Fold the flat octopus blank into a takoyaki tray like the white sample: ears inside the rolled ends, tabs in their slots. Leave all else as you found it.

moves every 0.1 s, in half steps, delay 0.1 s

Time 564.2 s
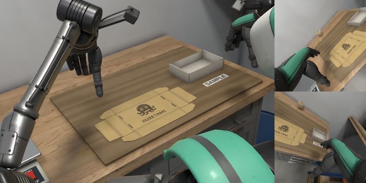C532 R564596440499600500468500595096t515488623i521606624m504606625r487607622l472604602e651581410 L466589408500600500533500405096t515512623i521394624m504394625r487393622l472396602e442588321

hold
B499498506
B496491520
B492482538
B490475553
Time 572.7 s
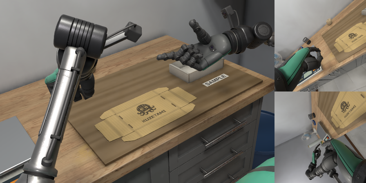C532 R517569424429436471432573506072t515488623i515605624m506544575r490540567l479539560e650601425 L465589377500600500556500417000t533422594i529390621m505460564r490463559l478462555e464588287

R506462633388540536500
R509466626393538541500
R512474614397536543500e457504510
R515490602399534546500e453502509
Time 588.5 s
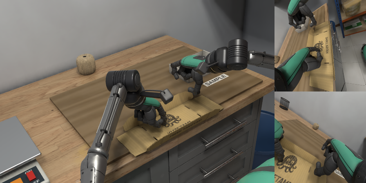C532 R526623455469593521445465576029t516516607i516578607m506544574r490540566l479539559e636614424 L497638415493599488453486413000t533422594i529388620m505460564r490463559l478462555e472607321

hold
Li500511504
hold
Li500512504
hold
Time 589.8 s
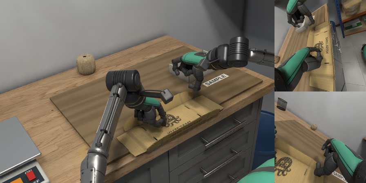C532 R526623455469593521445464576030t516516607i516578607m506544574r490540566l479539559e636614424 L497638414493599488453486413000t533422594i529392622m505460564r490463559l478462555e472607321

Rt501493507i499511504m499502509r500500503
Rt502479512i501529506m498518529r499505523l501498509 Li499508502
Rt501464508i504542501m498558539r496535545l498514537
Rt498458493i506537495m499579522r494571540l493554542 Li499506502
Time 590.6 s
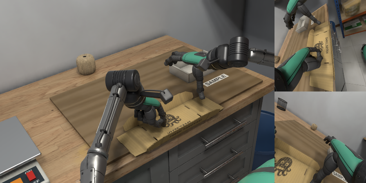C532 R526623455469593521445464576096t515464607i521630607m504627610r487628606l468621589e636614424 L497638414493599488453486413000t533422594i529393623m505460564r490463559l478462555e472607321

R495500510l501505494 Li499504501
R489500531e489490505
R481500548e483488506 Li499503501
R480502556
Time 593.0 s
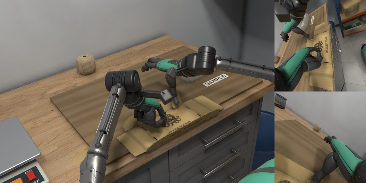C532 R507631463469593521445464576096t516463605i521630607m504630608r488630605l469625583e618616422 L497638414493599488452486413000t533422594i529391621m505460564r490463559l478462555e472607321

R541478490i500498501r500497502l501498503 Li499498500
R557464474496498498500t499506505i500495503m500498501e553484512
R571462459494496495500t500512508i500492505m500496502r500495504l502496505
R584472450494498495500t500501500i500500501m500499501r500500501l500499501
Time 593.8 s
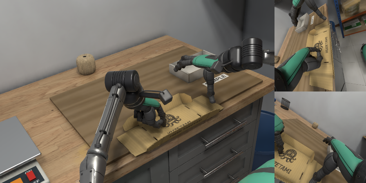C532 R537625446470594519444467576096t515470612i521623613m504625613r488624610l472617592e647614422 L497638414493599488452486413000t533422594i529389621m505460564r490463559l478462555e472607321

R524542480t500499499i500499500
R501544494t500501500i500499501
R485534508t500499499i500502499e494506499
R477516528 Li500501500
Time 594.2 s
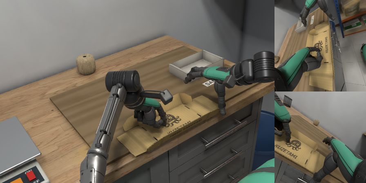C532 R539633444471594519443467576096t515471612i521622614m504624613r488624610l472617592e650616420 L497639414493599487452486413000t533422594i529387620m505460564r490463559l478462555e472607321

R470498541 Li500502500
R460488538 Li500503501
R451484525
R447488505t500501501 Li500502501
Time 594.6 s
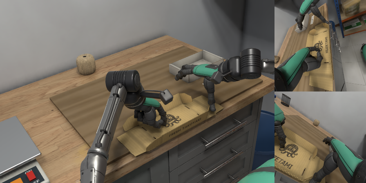C532 R530630451471594518443468576096t515470612i521623613m504624613r488624610l472617592e642616422 L497639414493599487453486413000t533422594i529388620m505460564r490463559l478462555e472607321

R449494489 Li500503501
R459500474
R471506467
R483510466 Li499503502
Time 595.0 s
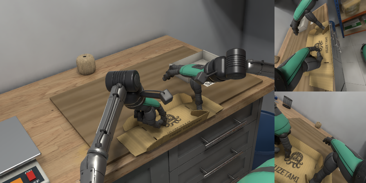C532 R522630445471594518443468576096t515471613i521623613m504624613r488624610l472617592e633618422 L497639414493599487453486413000t533422594i529388620m505460564r490463559l478462555e472607321

R493510473 Li499504502
R497506486
R502500502 Li499506502
R506490523t500499500
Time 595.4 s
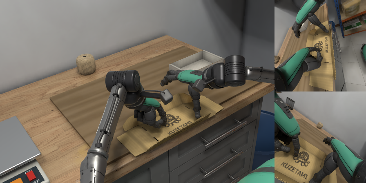C532 R522631442471594518443468576096t515471613i521623613m504624613r488624610l472617592e632619422 L497638414493599487452486413000t533422594i529388620m505460564r490463559l478462555e472607321

R507484531e509482509 Li499506503
R504488523 Li499507503
hold
Li500506502
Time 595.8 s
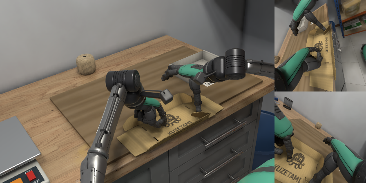C532 R523629446471594518443468576096t514470613i521623613m504624613r488624610l472617592e633617423 L497638414493599488452486413000t533422594i529389621m505460564r490463559l478462555e472607321

Li500507502
hold
hold
R500502502 Li499508503
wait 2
R497482490
R494464479 Li499509503
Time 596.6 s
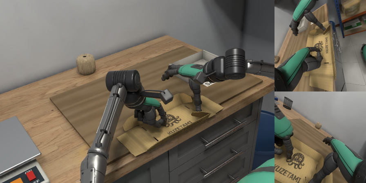C532 R523628446471594518444468576096t515470613i521623613m504624613r488624610l472618592e633617423 L497638414493599488453486413000t533422594i529389621m505460564r490463559l478462555e472607321

R494470481
hold
hold
R500500502
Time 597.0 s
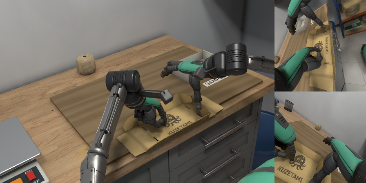C532 R522624443471594518444468576096t515470613i521623613m504624613r488624610l472618591e631616423 L497638414493599488453486413000t533422594i529389621m505460564r490463559l478462555e472607321

Li499509503
hold
Li499510503
R498498502
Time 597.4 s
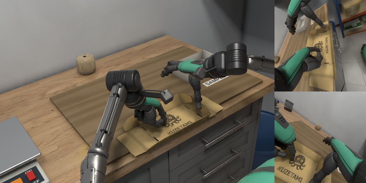C532 R522624443471594518444468576096t515470613i521623613m504624613r488624610l472618591e631616423 L497638414493599488453486413000t533422594i529389621m505460564r490463559l478462555e472607321

hold
hold
hold
R508508465498506498500
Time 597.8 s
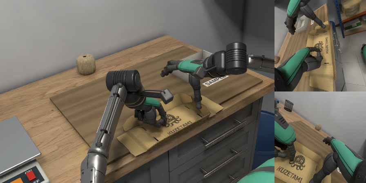C532 R522624443471594518444468576096t515470613i521623613m504624613r488624610l471618591e631615423 L497638414493599488453486413000t533422594i529390621m505460564r490463559l478462555e472607321

R515518431494510495500
R511536437493506493500
R498548466491502493500 Li500510503
R486544499489500493500
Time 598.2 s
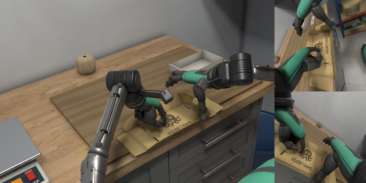C532 R524630432475596515446473580096t515470613i521623613m504624613r488624610l471618591e629619422 L497638414493599488453486413000t533422594i529389621m505460564r490463559l478462555e472607321

R480530518487500493500
R477516528485500490500e473488505
R479512530483500486500
R487514525480500484500
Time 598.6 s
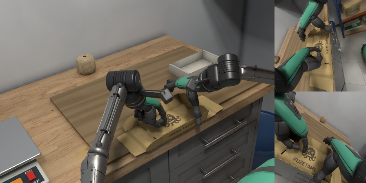C532 R520635437484599502444489582096t515470613i521623613m504624613r488624610l471619591e624618422 L497638414493599488453486413000t533422594i529390621m505460564r490463559l478462555e472607321

R498516516478500484500i500497502m500498502r500497502l500498502
R505508507485502488500t500502501i500499501m500501500r500494504l500497503 Li499511504
R508502503t499506503i500497501m500499500
R508498501502500498500
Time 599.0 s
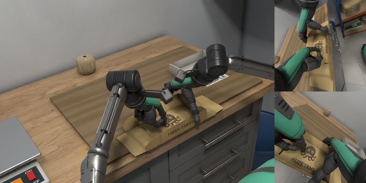C532 R521637437491599493444500583096t517471613i521621614m504623614r488619614l471616594e620617422 L497638414493599488453486413000t533422594i529390621m505460564r490463559l478462555e472607321

R508496499502500496500t499506503i500498501r500499501l500499501
R506496497502500496500
R507496495
R506498497502500498500t499504502i500498501m500499501r499499501l500499501 Li499510503
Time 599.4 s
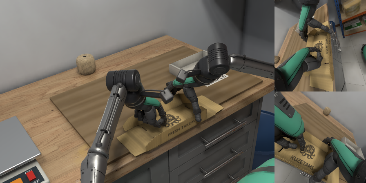C532 R523636437492600495444500583096t516476616i521620615m504622614r488619614l471615594e621616423 L497638414493599488453486413000t533422594i529390622m505460564r490463559l478462555e472607321

R506498497502500496500t499505502m500498501
R504498498t500506503i500497502m500498502r500498501
Rt500506502i500496502m500497501r500498501l500499501 L496512496494500503500i500510502
Rt500506503i500496503m500497502r500498501l500498501 L496490496500498500500
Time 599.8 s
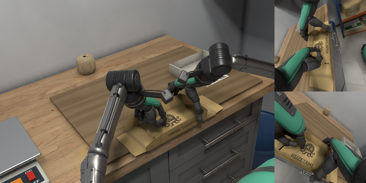C532 R524635436494600496444500583096t516481618i521617616m504620616r488617615l471614595e621616423 L497638414494599488453486413000t533422594i529390622m505460564r490463559l478462555e472607321

Rt499506503i500495503m500497502r500498502l500498501 L495464491508498497500i499510502
Rt499506503i499495503m500497502l500499501 L492440483519498490500i499501500
Rt500508502i500494503m500497502r500498502l500499501 L489436473528500485500i500493498
Rt501508502i500495502m500497502r500497501l500498502 L503456472530504483500i501491498
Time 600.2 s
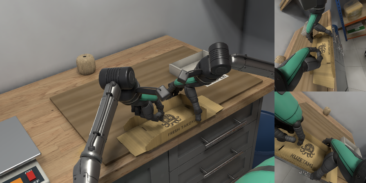C532 R524635436494600496444500583096t515486621i521613619m504616618r488615618l471612597e621616423 L496628412500600501453501412000t533422594i528396623m505460564r490463559l478462555e469607313

Rt501507502i500495502m500497502r500497501l500497502 L522478480528510483500i500495499
R500502502i500495502r500498501 L533488487526512483500i500497500
R500504504t500505501i500495502m500497501r500498502l500498502 L533490489526512483500i500499500
Rt499506501m500497501r500498502l500498501 L532490487526512483500
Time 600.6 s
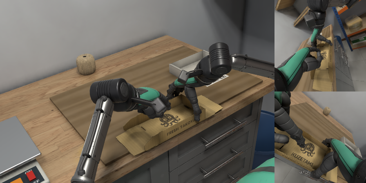C532 R524635437494600496444500583096t516489622i521609621m504613620r488612619l471609599e621616423 L502624409513597520448524418000t533422594i529390622m505460564r490463559l478462555e469611303

Rt499508502r500497501l500498502 L528492485524512482500
R500502500i499496502m500498501r500498501 L517496490515508490500
Rt500508502r500498501l500499501 L506500499
Rt500509502i500494502m500498501l501498501 L502500502
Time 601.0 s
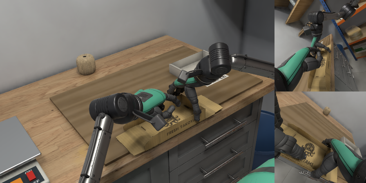C532 R524635436494600496444500583096t515490622i521610621m504610621r488609621l471607601e621616423 L506623407521593530446537425000t533422594i529390622m505460564r490463559l478462555e469613297

Ri500494503r500497501 L502500502500500498500
Rm500498501r500496501l500499501
Rt499510502m500498501r500496501
Rt499511502i500493502l500499501
Rm500497501 Lt499507508i499501500m500501504r500500501
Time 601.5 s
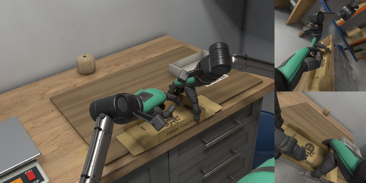C532 R524635437494600496444500583096t515490622i521610622m504609622r488608621l472605602e621616423 L507623407522593531446538425000t533422594i529390622m505460564r490463559l478462555e469614297

Lt496529524i496502501m500501522r500505511l501503505
Ri500495502m500497501 Lt491556531i494503502m499474553r499491545l502503526
Rr500496501 Lt487576520i494505503m499441554r497453561l498480549
Lt487556506i496504502m499443533r498435546l493439543
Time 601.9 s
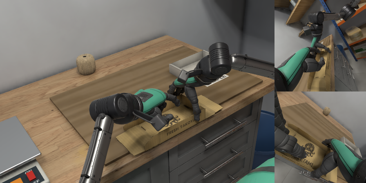C532 R524635437494600496444500583096t515490622i521609622m504608623r488608621l472604602e621616423 L507623407522593531446538425027t527463624i524392623m505449607r489463592l480467574e469614297

Lt490535496i498501500r499443515l493434518
Lt495515496i500499500m500482500l498460497
Lr500488498l500488495
Ll500493496
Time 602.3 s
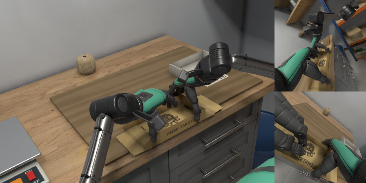C532 R524635437494600496444500583096t515490622i521609622m504608623r488608621l472604602e621616423 L507623407522593531446538425096t515511623i521394624m504397626r488397622l473402606e469614297

Ll499494497
hold
Rt499510503i500495502m500497502r500495502 Lt500498501i500503501m500503500r500502500l499498499
L500508502502502498500
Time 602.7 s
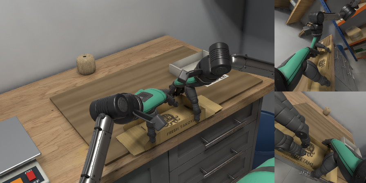C532 R524635437494600496444500583096t515490622i521609622m504608623r488608621l472604602e621616423 L507623407522593531446538425096t515512623i521394624m504394626r488394622l472397603e469614297

L500522504504504496500t500496501i500503501m500500499r500499500
Rt499512502i500494502m500496501r500494502l500499501 L500534504507506495500i500503501m500503500r500503500l500502501
L500536504507506495500t500493502i500504501m500501500r500506500l501504502
Rm500495501 L491530509509510495500t500497500i500503500m500502500r500501500l500501501
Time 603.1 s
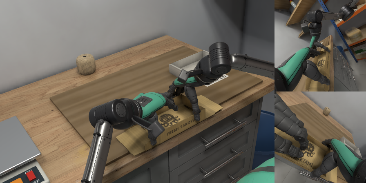C532 R524635437494600496444500583096t515489623i521609622m504608624r488607622l472603603e621616423 L507628408526591533445542428095t515508624i521398626m504397625r488397622l472398604e471617296

Rt500507502i500496502m500497501r500496501 L474520517509518493500t500498500i499500500r500503500l500502501
Rt500503501i500497502m500498501 L467512525511522491500t500495501i499500500m500502500r500504500l500503501
Rt500502500m500499500r500497500 L471508531511524489500t500499500i500502500m500502500r500501500l500502501
Rt500501500i500496501m499500500r500498500 L482504534509524489500t499497499i500504499m500505500r500504500l500502501
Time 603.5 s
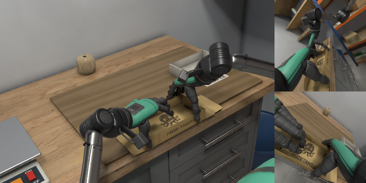C532 R524635437494600496444500583096t515488623i521611622m504608624r487607622l472603603e621616423 L502632412535587535439550439088t516502625i520401626m504399625r488402622l473404607e474622303

Ri500496501m500501499r500499500 L494502536509524489500t499504499i500503499m500505500l500501501e516504562
Rt500499500 L513494533509518491500i500503500m500505500l500503501
Rt500505502i500494502m500499500 L529486531505510494500i500506500m500505500r500504500l500503501
Rt500512503i500493503m500497501r500498500 L538486520502506498500m500505500l500503501
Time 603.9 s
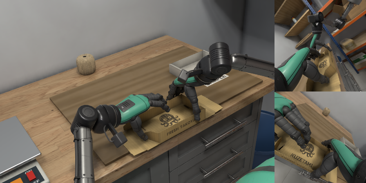C532 R524635437493600497444499583096t515486622i521610622m504609623r487607622l472603603e622616423 L503631419547581534435558452086t516506624i521405625m504405625r488405622l473407608e477623314

L540492506i500504500m500505500r499504500l500503501
Ri499495501r500497501 L537500494i500505500m500505500r499504500l500504501
Rm500498500r500496501 L532506487i500505500m500505500r500504500l500504501
Rt500509502i499495501 L520508486i500505500m500505500r500504500l500504500
